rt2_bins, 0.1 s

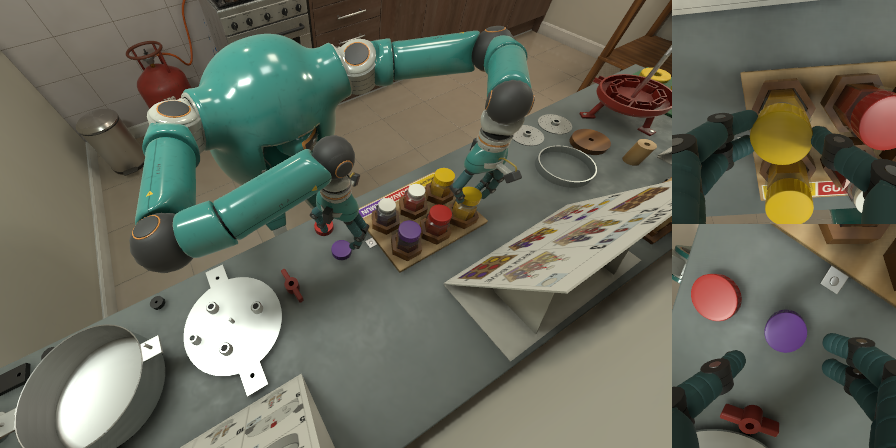R 421 -17 880, -1 0 -100, 84 54 -1, 62, tips 0 -40 145, 12 39 146, -12 39 146. L 498 297 902, 4 -1 -100, -12 -99 0, 40, tips 0 28 145, 12 -28 146, -12 -30 146. Base. Camera 767 -181 1464, -53 24 -82, 49 87 -6

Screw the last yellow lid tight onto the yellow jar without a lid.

0 128 128 128 128 128 128 129 128 128 128 128 128 128 128 128 128 128 128 126 128 128 128 203 128 128 128 128 129 128 128 128 128 128 128 128
